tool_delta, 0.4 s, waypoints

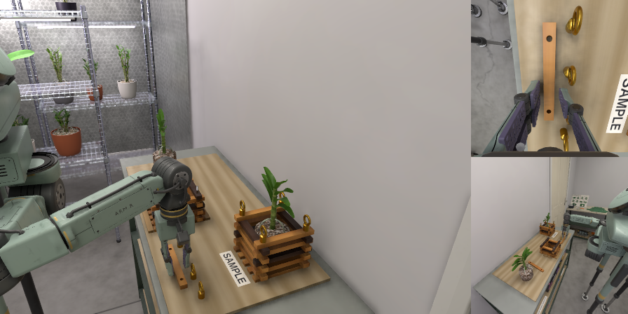R -135 588 662, 0 100 0, 92 0 39, 30. Base. Camera 1454, 1 41 91, 100 -2 0

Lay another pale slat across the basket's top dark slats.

R500500513 B500500500
